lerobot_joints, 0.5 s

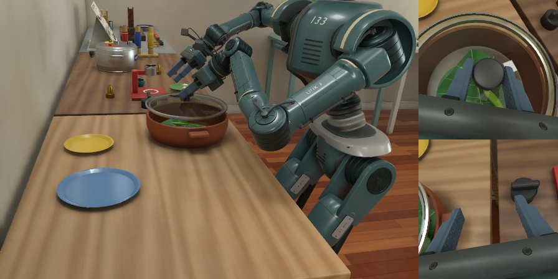R joints 72 96 -85 135 -133 42 51, 430 -346 133, 73 10 -67, 13 -99 0, 70. L joints 56 8 -70 115 -155 86 49, 427 -115 137, 58 -44 -68, -61 -79 0, 39. Torso joints 391. Base. Camera 662 1028 466, -24 -89 -38, -97 24 5
{"right_j1.pos": 72.1, "right_j2.pos": 96.1, "right_j3.pos": -85.4, "right_j4.pos": 134.9, "right_j5.pos": -133.5, "right_j6.pos": 42.0, "right_j7.pos": 50.8, "right_grip.pos": 64, "left_j1.pos": 55.9, "left_j2.pos": 7.9, "left_j3.pos": -69.5, "left_j4.pos": 114.9, "left_j5.pos": -155.1, "left_j6.pos": 86.3, "left_j7.pos": 49.4, "left_grip.pos": 36, "t1.pos": 390.5, "forward.pos": 0.0, "left.pos": 0.0, "turn_left.pos": 0.0}

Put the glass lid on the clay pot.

{"right_j1.pos": 72.1, "right_j2.pos": 96.2, "right_j3.pos": -85.4, "right_j4.pos": 135.0, "right_j5.pos": -133.5, "right_j6.pos": 42.0, "right_j7.pos": 50.8, "right_grip.pos": 64, "left_j1.pos": 53.8, "left_j2.pos": 9.2, "left_j3.pos": -70.9, "left_j4.pos": 115.0, "left_j5.pos": -156.8, "left_j6.pos": 84.3, "left_j7.pos": 49.7, "left_grip.pos": 1, "t1.pos": 390.7, "forward.pos": 0.0, "left.pos": 0.0, "turn_left.pos": 0.0}
